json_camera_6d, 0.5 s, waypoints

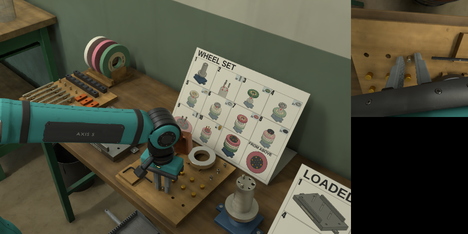R -37 203 1009, 0 78 63, -90 -27 34, 20. Base. Camera 1644, 0 -78 -62
{"arm": {"position": [-0.037, 0.203, 1.009], "rotation": [-0.436, 0.563, -0.702, -0.900, -0.272, 0.341], "gripper": 0.020}, "base": [0.000, 0.000, 0.000]}

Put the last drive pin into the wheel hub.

{"arm": {"position": [-0.037, 0.193, 1.001], "rotation": [-0.436, 0.563, -0.702, -0.900, -0.272, 0.341], "gripper": 0.000}, "base": [0.000, 0.000, 0.000]}
